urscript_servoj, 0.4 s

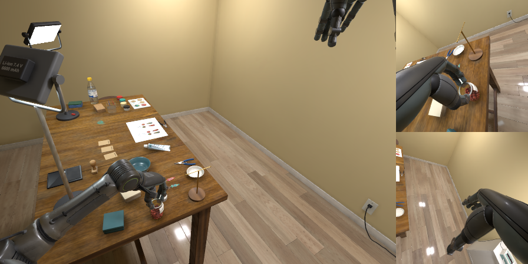R joints 123 9 32 14 -114 24, 710 17 694, 0 0 -100, 100 0 0, 114, tips 18 -13 147, 25 124 148, 5 125 149, -15 125 145, -33 123 122. L joints 5 65 125 57 -74 23, 519 462 89, 0 0 -100, -98 19 0, 34, tips 18 -31 148, 28 -82 149, 7 -83 149, -12 -48 77, -26 -47 70. Torso joints 792. Camera 21 190 747, 83 20 -52, 27 -96 6
servoj([2.1455, 0.1650, 0.5638, 0.2456, -1.9968, 0.4255]) # right
rq_move(0) # right
set_thumb([0.018, -0.013, 0.147]) # right
set_index([0.025, 0.124, 0.148]) # right
set_middle([0.005, 0.125, 0.149]) # right
set_ring([-0.015, 0.125, 0.145]) # right
set_little([-0.033, 0.123, 0.122]) # right
servoj([0.0906, 1.1265, 2.1820, 0.9902, -1.2912, 0.4091]) # left
rq_move(180) # left
set_thumb([0.018, -0.031, 0.148]) # left
set_index([0.028, -0.082, 0.149]) # left
set_middle([0.007, -0.083, 0.149]) # left
set_ring([-0.012, -0.048, 0.077]) # left
set_little([-0.026, -0.047, 0.070]) # left
set_torso([0.792])

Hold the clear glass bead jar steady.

servoj([2.0965, 0.1580, 0.5796, 0.2831, -1.9581, 0.4167]) # right
rq_move(20) # right
set_thumb([0.018, -0.004, 0.148]) # right
set_index([0.025, 0.116, 0.150]) # right
set_middle([0.005, 0.116, 0.149]) # right
set_ring([-0.015, 0.117, 0.145]) # right
set_little([-0.033, 0.117, 0.126]) # right
servoj([0.1130, 1.1781, 2.1887, 1.0412, -1.2877, 0.4288]) # left
rq_move(215) # left
set_thumb([0.019, -0.044, 0.144]) # left
set_index([0.027, -0.073, 0.148]) # left
set_middle([0.007, -0.073, 0.147]) # left
set_ring([-0.012, -0.048, 0.072]) # left
set_little([-0.024, -0.048, 0.065]) # left
